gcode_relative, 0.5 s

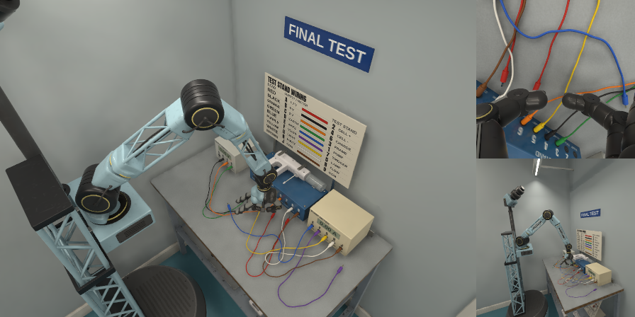R 620 -254 97, 4 4 -100, -66 75 0, 19, tips 0 -23 157, 30 120 161, 0 19 159, -30 123 159. Camera -34 -911 1326, 45 56 -69, 76 -65 -4

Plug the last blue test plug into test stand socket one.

G91 G1 X-52.9 Y99.1 Z2.7 A-1.1 B0.5 C19.0 S20.1
M100 (index) 0.0 -1.5 1.4
M100 (middle) 0.0 1.0 -0.1
M100 (ring) 0.0 1.0 -0.3
